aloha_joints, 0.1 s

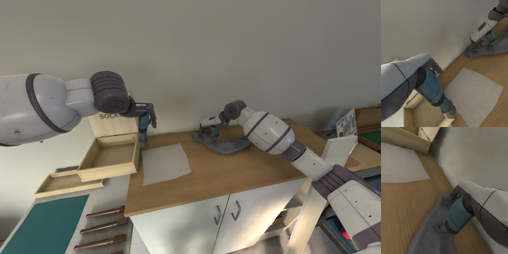R joints 51 48 -37 99 69 -70 -10, 707 -248 23, 2 1 -100, 73 68 2, 37, tips 21 18 153, 21 97 155, 9 54 93. L joints 101 46 -86 123 63 -75 62, 601 55 190, 1 -1 -100, -95 31 -1, 76, tips 21 7 153, 21 -124 155, 9 -54 93. Torso joints 565. Camera 117 -18 538, 80 -17 -57, -21 -98 0
[1.766, 0.810, -1.508, 2.147, 1.093, -1.302, 1.087, 0.64, 0.021, 0.007, 0.153, 0.021, -0.124, 0.155, 0.009, -0.054, 0.093, 0.893, 0.832, -0.652, 1.732, 1.197, -1.219, -0.181, 0.31, 0.021, 0.018, 0.153, 0.021, 0.097, 0.155, 0.009, 0.054, 0.093, 0.565]

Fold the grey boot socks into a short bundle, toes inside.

[1.769, 0.809, -1.506, 2.146, 1.094, -1.304, 1.086, 0.63, 0.021, 0.007, 0.154, 0.021, -0.124, 0.155, 0.009, -0.054, 0.093, 0.888, 0.833, -0.649, 1.731, 1.197, -1.211, -0.186, 0.17, 0.022, 0.023, 0.153, 0.022, 0.092, 0.155, 0.009, 0.054, 0.093, 0.564]
